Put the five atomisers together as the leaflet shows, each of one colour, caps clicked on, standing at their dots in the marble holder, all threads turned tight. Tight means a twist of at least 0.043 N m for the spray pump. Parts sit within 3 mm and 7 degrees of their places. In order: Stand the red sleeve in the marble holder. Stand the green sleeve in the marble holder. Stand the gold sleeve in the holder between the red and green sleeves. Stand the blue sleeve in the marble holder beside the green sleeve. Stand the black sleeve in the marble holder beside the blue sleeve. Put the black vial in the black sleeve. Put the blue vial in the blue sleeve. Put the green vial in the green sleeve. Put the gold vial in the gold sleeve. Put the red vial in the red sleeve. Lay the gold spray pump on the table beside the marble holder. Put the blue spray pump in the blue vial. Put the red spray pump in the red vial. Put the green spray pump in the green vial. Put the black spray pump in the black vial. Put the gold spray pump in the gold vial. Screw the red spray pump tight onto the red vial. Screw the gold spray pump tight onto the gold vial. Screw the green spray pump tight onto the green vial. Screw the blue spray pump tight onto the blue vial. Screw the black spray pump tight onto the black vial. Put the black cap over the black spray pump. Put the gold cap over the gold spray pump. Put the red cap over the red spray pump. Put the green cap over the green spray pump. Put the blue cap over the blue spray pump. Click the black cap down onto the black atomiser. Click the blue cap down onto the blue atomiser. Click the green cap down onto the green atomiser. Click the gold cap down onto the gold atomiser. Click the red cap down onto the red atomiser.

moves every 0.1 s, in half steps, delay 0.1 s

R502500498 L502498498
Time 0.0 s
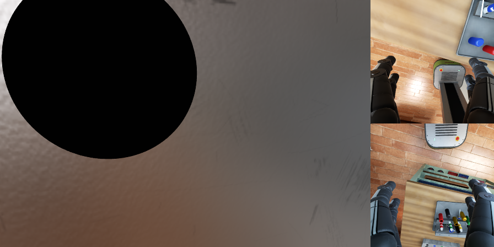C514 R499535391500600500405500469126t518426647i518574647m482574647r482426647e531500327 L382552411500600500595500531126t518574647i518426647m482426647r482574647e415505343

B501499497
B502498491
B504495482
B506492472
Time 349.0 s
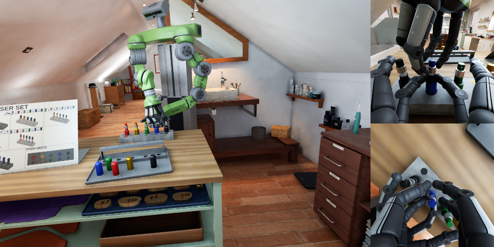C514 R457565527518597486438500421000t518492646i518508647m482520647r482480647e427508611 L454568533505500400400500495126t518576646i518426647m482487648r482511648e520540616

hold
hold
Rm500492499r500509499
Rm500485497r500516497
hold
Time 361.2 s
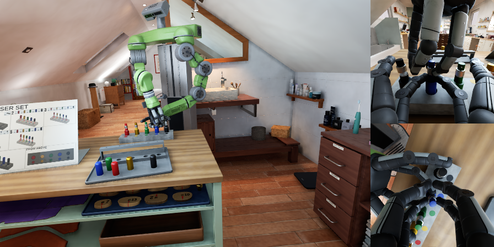C514 R458565532520598509543500410000t518492646i518508647m482513648r482486648e428523599 L454568533505500400400500495126t518576646i518426647m482486649r482510647e519539615

R502500498500554500500
R502500494500568498500
R500500494500574498500
R500500494500572500500
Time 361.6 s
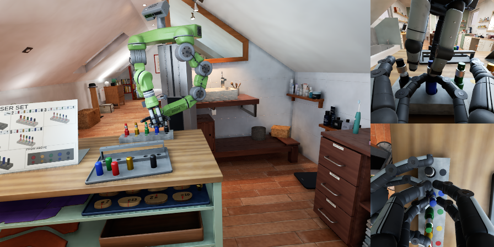C514 R458565530522597499497500400000t518492646i518508647m482514648r482486648e427528602 L454568533505500400400500495126t518576646i518426647m482486649r482509647e519539616

R498500496500560500500
R500498496498546500500
R500498498498526500500
hold
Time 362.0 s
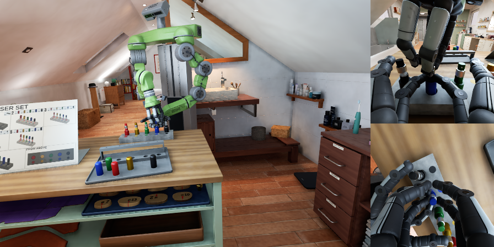C514 R458565529520598492464500407000t518492646i518508647m482513648r482487648e428531604 L454568533505500400400500495126t518576646i518426647m482485649r482509647e519539616

hold
hold
Rm500509500r500491500
Rm500513500r500487500
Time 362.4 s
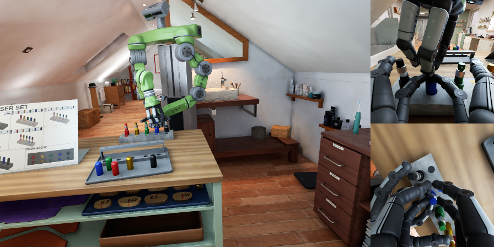C514 R457565528520598491462500407000t518492646i518508647m482514648r482486648e428531604 L454568533505499400400500495126t518576646i518426647m482485649r482509647e519539616

Rm500512499r500488499
Rm500507500r500492500
Rm500499499r500501499
Rm500496499r500504500
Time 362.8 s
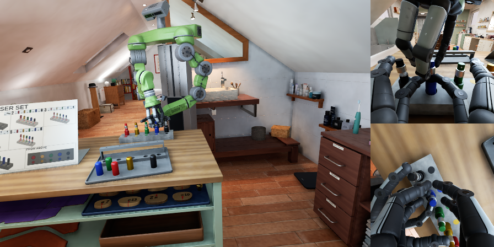C514 R458565528520598491463499407000t518492646i518508647m482524648r482475647e428531604 L454568533505500400400500495126t518576646i518426647m482486649r482509647e519539615

Rr500505499
Rm500497499
Rr500502500
Rm500499500r500501500
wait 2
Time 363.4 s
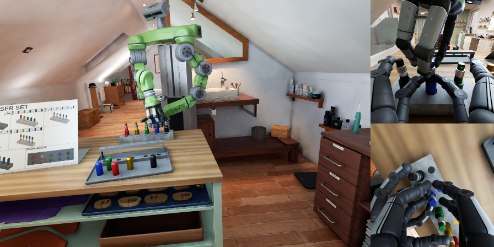C514 R458565528520598491463499407000t518492646i518508647m482520647r482480647e428531604 L454568533505500400400500495126t518576646i518426647m482486649r482509647e519539615

Lm500491500r500511499
Lm500487500r500510498
Lr500510498
Lm500492500r500512500
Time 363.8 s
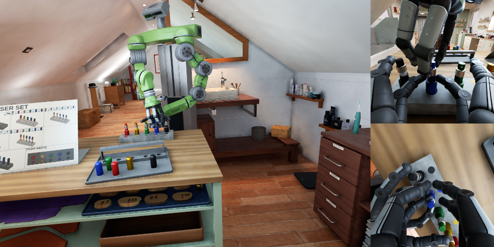C514 R458565528520598491463499407000t518492646i518508647m482520647r482480647e428531604 L454568533505500400400500495126t518576646i518426647m482476649r482518645e519539616

Lm500501499r500505501
Lm500504498r500502501
Lr500498501
Lm500503499
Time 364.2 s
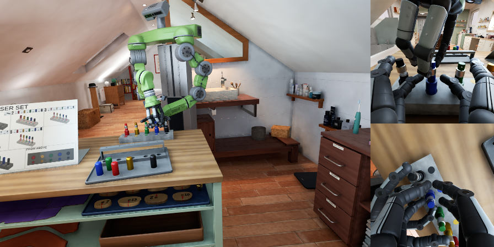C514 R458565528520598491463499407000t518492646i518508647m482520647r482480647e428531604 L454568533505500400400500495126t518576646i518426647m482478647r482522646e519539615

hold
hold
R500496506502476498500 L498498508
R500492510502450498500 L498498516
R500486510500426500500 L499498522
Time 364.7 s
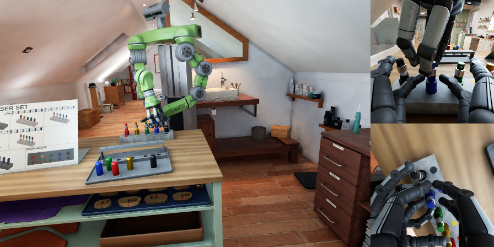C514 R458565529522597495475500403000t518492646i518508647m482520647r482480647e428530603 L454568534505500400400500495126t518576646i518426647m482479647r482521647e519539615

R498484512500408500500 L499498528
R496484514500400500500 L503498528
R494484514500396500500 L507500526
R494482512500396498500 L514500518
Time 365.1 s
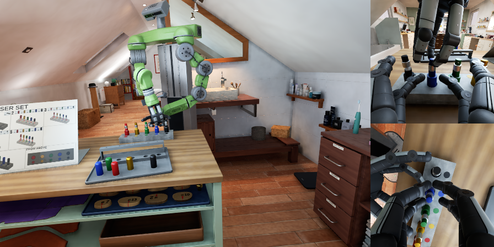C514 R457562532520597510541500409000t518492646i518508647m482520647r482480647e428523599 L454567539505500400400500495126t518576646i518426647m482479647r482521647e521539614

R492484510500398498500 L522498511
R492486510500398500500 L526498507
R492484508498398500500 L526498505
R494486508498396500500 L524498503
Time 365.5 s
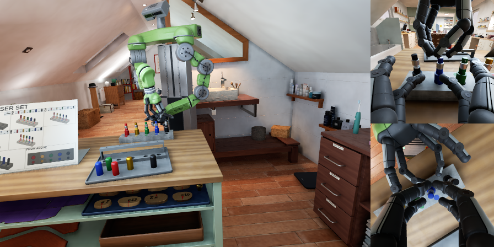C514 R455558534507597522596500473000t518492646i518508647m482520647r482480647e432508594 L460568541505500400400500495126t518576646i518426647m482479647r482521647e526537614

R496488506500396500500 L526500503
R500492504500398500500e524440501 L526500503e524500507
R502496502500398500500e522460507 L524498499e522500509
R504498500498398500500 L518498492e514500516
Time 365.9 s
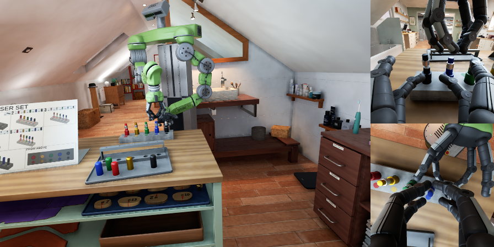C514 R455557534490597520588499548000t518492646i518508647m482520647r482480647e436498594 L465568541505500400400500495126t518576646i518426647m482479647r482521647e531536615

R504500498498398500500e518508516 L514500484500500498500e505502522
R506498496500400500500 L507498478e497502524
R508498496500398500500e513512524 L503498476e491502522
R510498496498398500500e507520528 L499498480500500500500e490502516
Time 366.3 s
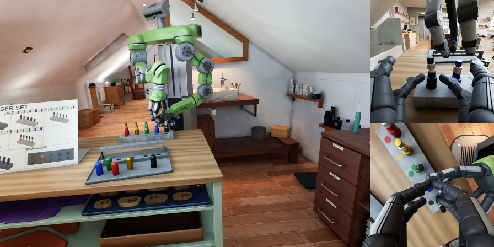C514 R456557532479598507529499596000t518492646i518508647m482520647r482480647e439499599 L467568536505500400400501495126t518576646i518426647m482479647r482521647e531537620

R512500496498400500500e503524530 L500498488e492502510
R516498494500398500500e501520528 L500498496e496500506
R518500494500398500500 Le498500502
R520500495500398500500
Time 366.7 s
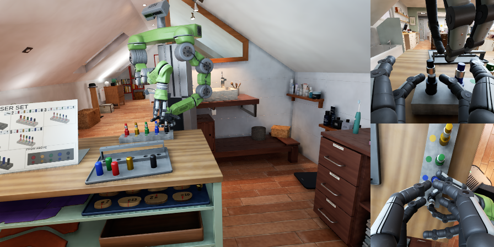C514 R459557530479598492464500593000t518492646i518508647m482520647r482480647e439503604 L467568534505500400400500495126t518576646i518426647m482479647r482521647e530537621

R520498497500398500500 L498498502
R522498497498400500500
R522500499498398498500
R522504501500398498500
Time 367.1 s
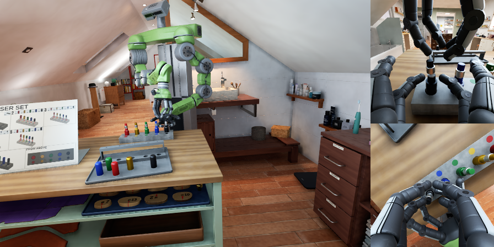C514 R465557528493597479405500532000t518492646i518508647m482520647r482480647e437506611 L467568534505500400400500495126t518576646i518426647m482479647r482521647e530537621

R522504503500400500500
R520508505500398500500
R516510506500398498500
R512514510500398498500
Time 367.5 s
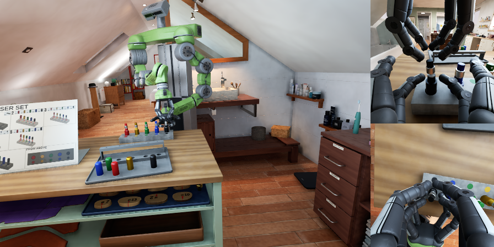C514 R469558529508598479406500467000t518492646i518508647m482520647r482480647e435506612 L467568534505500400400500495126t518576646i518426647m482479647r482521647e530537621

R508512510498402500500e492500490
R506510510498418500500e494498486
R504508508500438500500e498500486
R502502506500466500500e500502490
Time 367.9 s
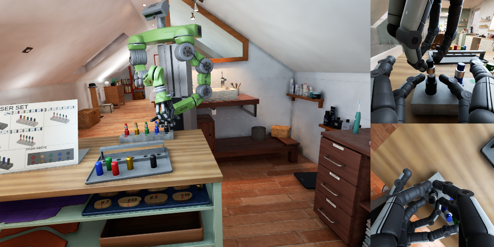C514 R472561530519597488446500416000t518492646i518508647m482520647r482480647e433506610 L467568534505500400400500495126t518576646i518426647m482479647r482521647e530537621

R498500504500488500500
hold
hold
hold
hold
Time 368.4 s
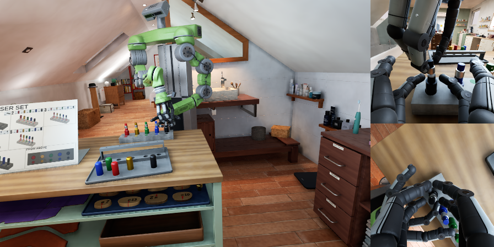C514 R472562531520597490455500411000t518492646i518508647m482520647r482480647e432506609 L467568534505500400400500495126t518576646i518426647m482479647r482521647e530537621

Lm500515498r500485498
hold
Lm500515498r500485498
Lm500514496r500486497
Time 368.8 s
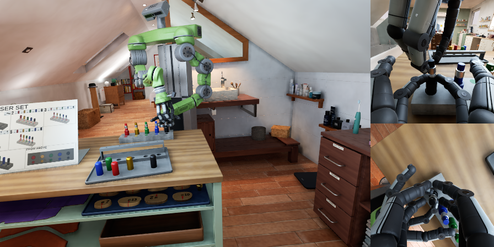C514 R472562531520597490455500411000t518492646i518508647m482520647r482480647e433506609 L467568534505500400400500495126t518576646i518426647m482487647r482513647e530537621

Lm500517494r500483495
hold
hold
hold
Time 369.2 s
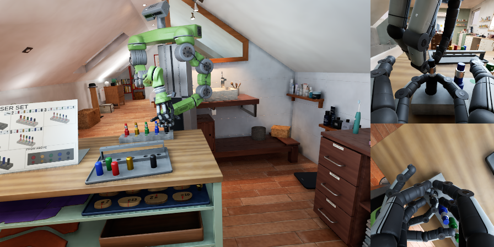C514 R472562531520597490455500411000t518492646i518508647m482520647r482480647e433506609 L467568534505500400400500495126t518576646i518426647m482487648r482513648e530537621

hold
R498508502
R498516500
R498512500
hold
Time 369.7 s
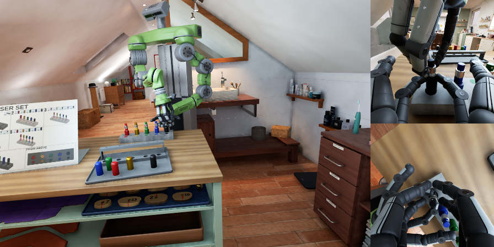C514 R472564530520597490455500411000t518492646i518508647m482520647r482480647e432507609 L467568534505500400400500495126t518576646i518426647m482487648r482513648e530537621

hold
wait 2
Rm500492500r500509500
Rm500485498r500515498
hold
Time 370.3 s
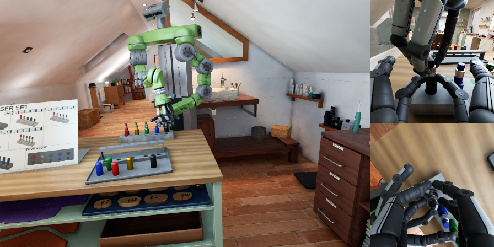C514 R472564530520597490455500411000t518492646i518508647m482515647r482486647e432507609 L467568534505500400400500495126t518576646i518426647m482487648r482513648e530537621

Rm500484495r500514496
Rm500482493r500518493
hold
Rr500518493
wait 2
R496500502500526498500
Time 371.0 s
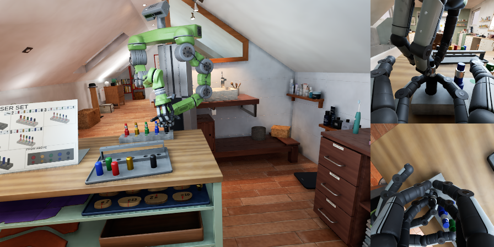C514 R472564530520597490455500411000t518492646i518508647m482514648r482487648e432507609 L467568534505500400400500495126t518576646i518426647m482487648r482513648e530537621

R492500498500554500500
R492500498500578500500
R490500496500596500500
R488502496500604500500
